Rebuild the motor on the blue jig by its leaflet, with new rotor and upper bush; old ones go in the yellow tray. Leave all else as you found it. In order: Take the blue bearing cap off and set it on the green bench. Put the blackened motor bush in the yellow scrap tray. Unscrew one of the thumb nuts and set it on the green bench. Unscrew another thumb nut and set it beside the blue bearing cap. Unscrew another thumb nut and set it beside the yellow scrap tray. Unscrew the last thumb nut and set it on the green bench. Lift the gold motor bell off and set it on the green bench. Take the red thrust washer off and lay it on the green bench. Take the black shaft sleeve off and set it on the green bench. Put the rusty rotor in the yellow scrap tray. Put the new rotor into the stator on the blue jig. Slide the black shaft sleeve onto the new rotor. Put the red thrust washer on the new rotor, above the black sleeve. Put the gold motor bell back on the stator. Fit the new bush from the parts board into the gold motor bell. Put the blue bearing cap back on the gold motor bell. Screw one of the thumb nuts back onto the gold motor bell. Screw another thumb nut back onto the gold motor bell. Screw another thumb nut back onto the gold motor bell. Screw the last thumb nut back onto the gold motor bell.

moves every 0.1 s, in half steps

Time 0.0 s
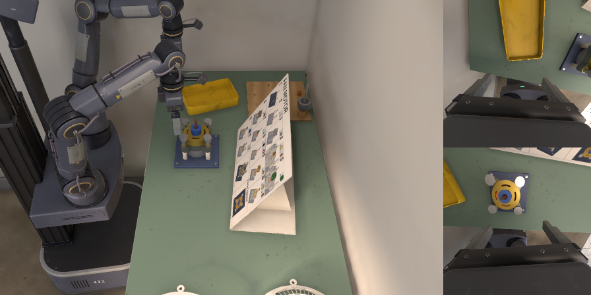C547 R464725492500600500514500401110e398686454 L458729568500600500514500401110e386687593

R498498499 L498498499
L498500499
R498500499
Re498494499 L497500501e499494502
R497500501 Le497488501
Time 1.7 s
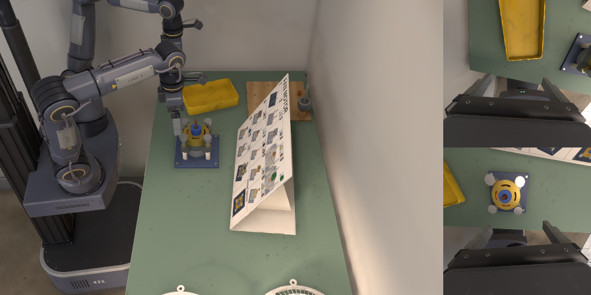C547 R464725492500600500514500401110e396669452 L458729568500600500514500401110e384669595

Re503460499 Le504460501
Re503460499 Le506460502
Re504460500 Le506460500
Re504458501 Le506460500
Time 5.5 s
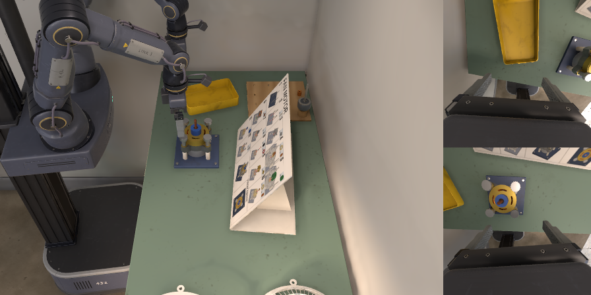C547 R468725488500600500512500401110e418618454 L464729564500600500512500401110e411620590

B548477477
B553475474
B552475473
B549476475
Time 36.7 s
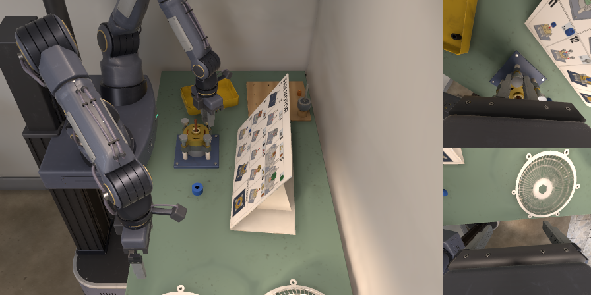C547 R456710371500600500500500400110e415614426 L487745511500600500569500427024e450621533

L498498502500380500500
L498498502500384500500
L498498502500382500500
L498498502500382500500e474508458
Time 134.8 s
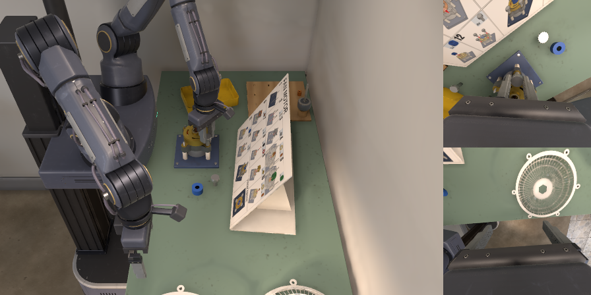C547 R456710371500600500500500400110e415614426 L486745492500600500440500420024e464628539

L500500500500380500500
L500500502500380500500
L500500502500380500500
L500500502500380500500
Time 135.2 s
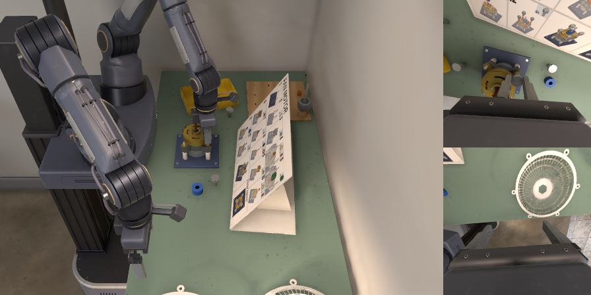C547 R456710371500600500500500400110e415614426 L486745492500600500526500403024e457625531

L500500502500382500500
L500500502500380500500
L500500502500380500500
L500500502500382500500
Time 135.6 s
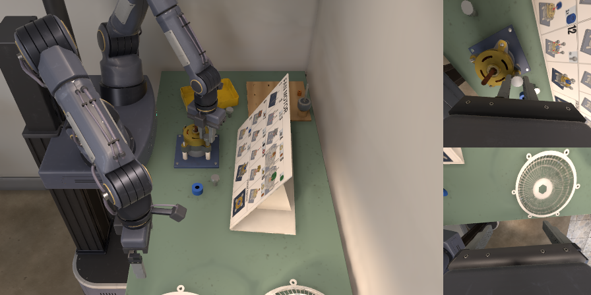C547 R456710371500600500500500400110e415614426 L487745492500600499591500459024e450624523

L500500502502382500500
L500500502502378500500
L498500502500378500500
L498500502500386500510
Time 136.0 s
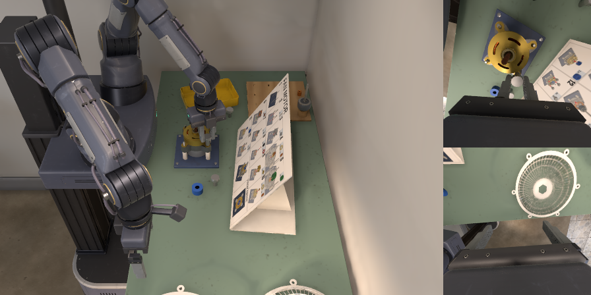C547 R456710371500600500500500400110e415614426 L487745492500600499589500546024e442626514

L498500502500418500509
L498500502500454500500e491506486
L498500502500482500500
hold
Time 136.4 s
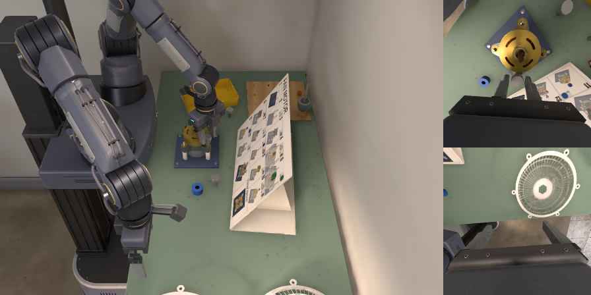C547 R456710371500600500500500400110e415614426 L487745491500600499571500571033e438627510

L497500504500500500500
hold
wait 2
L498498502500534500500
L498498502500572500500
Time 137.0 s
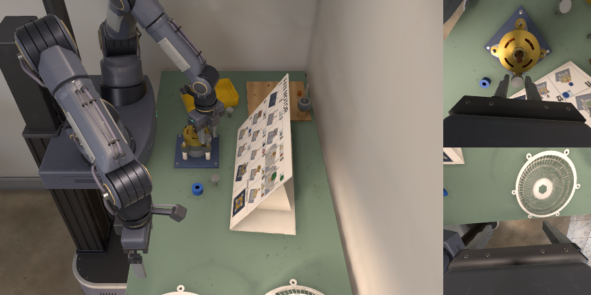C547 R456710371500600500500500400110e415614426 L486745492500600500577500563033e439627511

L500498502500598500500
L500498502500614500500
L498498502500616500500
L498498502500618498500
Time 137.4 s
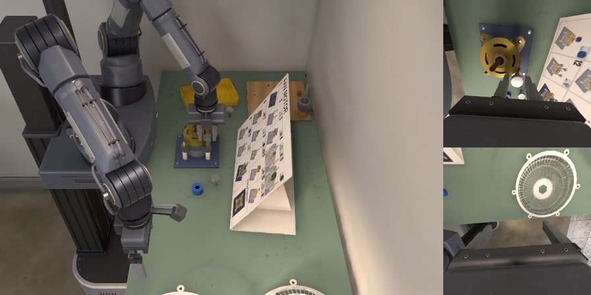C547 R456710371500600500500500400110e415614426 L487745492500600500599500488033e446625518

L498500502500618500500
L498500502500618500500
L500498502500620500500
L498498502500616500500
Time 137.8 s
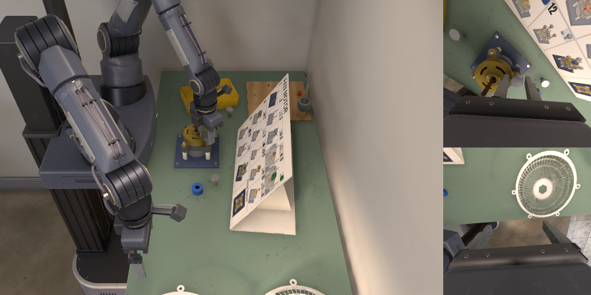C547 R456710371500600500500500400110e415614426 L487745492500600500552500415033e453625526

L498498502500616500500
L497500504500618500500
L497500504500620500500
L500500502500620500500
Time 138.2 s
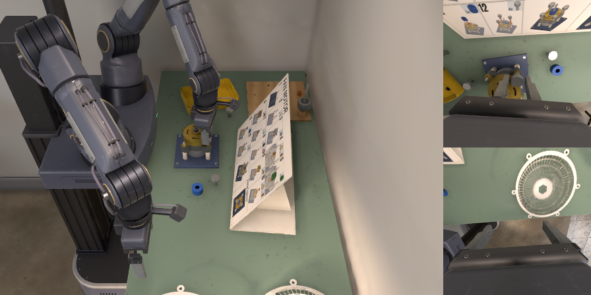C547 R456710371500600500500500400110e415614426 L487745492500600500467500406033e460626535

L500498502500618500500e539518541
L498498502500618500500
L498498502500618500500
L498500502500618500500
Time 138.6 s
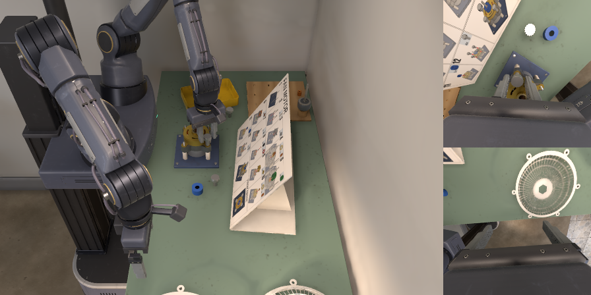C547 R456710371500600500500500400110e415614426 L487745492500600500406500467033e468630543

L498500502500618500500
L498500502500620500500
L498498502500618500500
L498498502500618500500
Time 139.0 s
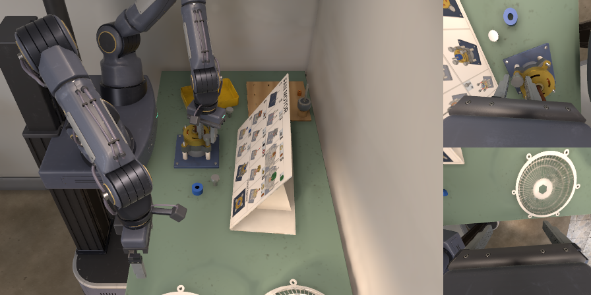C547 R456710371500600500500500400110e415614426 L487745492500600500415500553033e474635549

L500500502500620500500
L500500502500622498500
L498500502498618498500
L498500502500618500500
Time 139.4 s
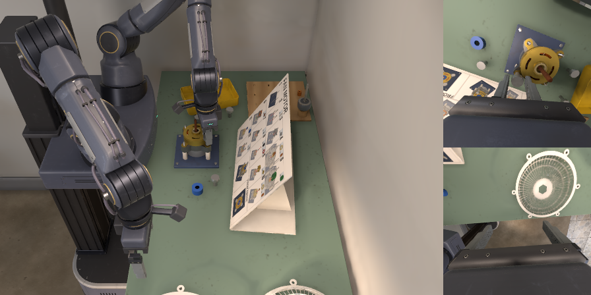C547 R456710371500600500500500400110e415614426 L487745492500600500488500599033e479640555

L497498504500620500500
L498498502500622500500
L498498502500622500500
L498500502500614500467
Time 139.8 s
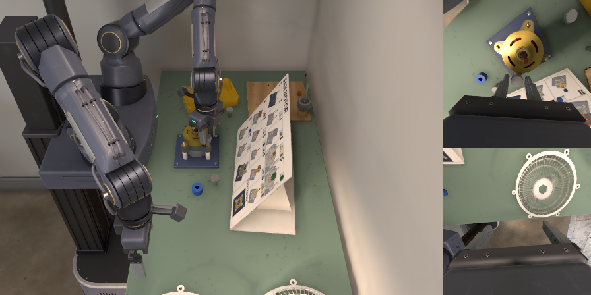C547 R456710371500600500500500400110e415614426 L487745492500600500570500572033e484646559

L500500502500582500500e517526516
L498500502500546500500
L498498502500518500500
hold
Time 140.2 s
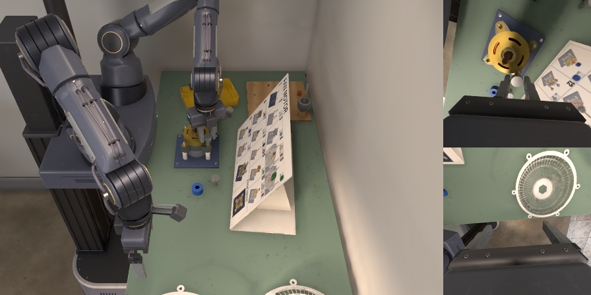C547 R456710371500600500500500400110e415614426 L487745492500600500593500537025e486650561

hold
hold
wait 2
L498500502500466500500
L498500502500428500500
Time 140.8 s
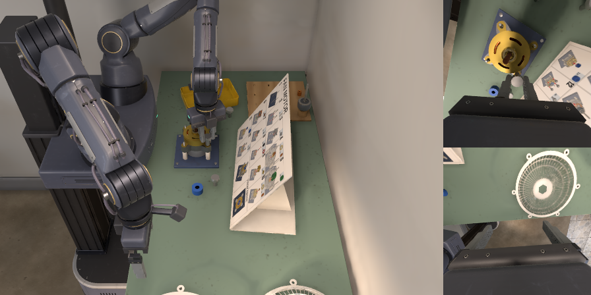C547 R456710371500600500500500400110e415614426 L487745492500600500589500545024e486649561

L498500502500402500500
L498498502500388500500
L498498502500382500500
L498498502500378500500
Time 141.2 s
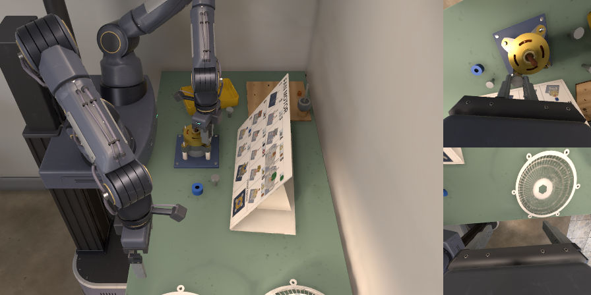C547 R456710371500600500500500400110e415614426 L487745492500600500530500595024e482643557

L498498502500378500500e479474481
L498498502500380500500
L498498502500382500500
L498500502500382500500
